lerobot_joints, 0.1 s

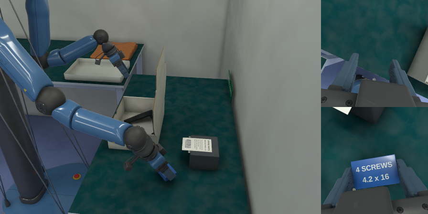R joints 14 31 53 26 -68 -60, 684 -276 44, 39 32 -87, 63 -77 0, 79. L joints 16 -18 132 4 -86 3, 410 292 143, 49 7 -87, 29 -95 9, 58. Torso joints 731. Base. Camera 763 -1019 802, -11 83 -55, 99 13 0
{"right_j1.pos": 14.2, "right_j2.pos": 31.4, "right_j3.pos": 53.3, "right_j4.pos": 25.7, "right_j5.pos": -67.9, "right_j6.pos": -59.6, "right_grip.pos": 84, "left_j1.pos": 15.6, "left_j2.pos": -17.6, "left_j3.pos": 132.5, "left_j4.pos": 3.8, "left_j5.pos": -85.5, "left_j6.pos": 3.2, "left_grip.pos": 62, "t1.pos": 730.9, "forward.pos": 0.0, "left.pos": 0.0, "turn_left.pos": 0.0}

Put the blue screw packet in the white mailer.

{"right_j1.pos": 13.6, "right_j2.pos": 25.8, "right_j3.pos": 66.5, "right_j4.pos": 24.0, "right_j5.pos": -74.1, "right_j6.pos": -54.3, "right_grip.pos": 82, "left_j1.pos": 15.6, "left_j2.pos": -17.7, "left_j3.pos": 132.5, "left_j4.pos": 3.8, "left_j5.pos": -85.5, "left_j6.pos": 3.2, "left_grip.pos": 62, "t1.pos": 730.9, "forward.pos": 0.1, "left.pos": 0.0, "turn_left.pos": 0.0}
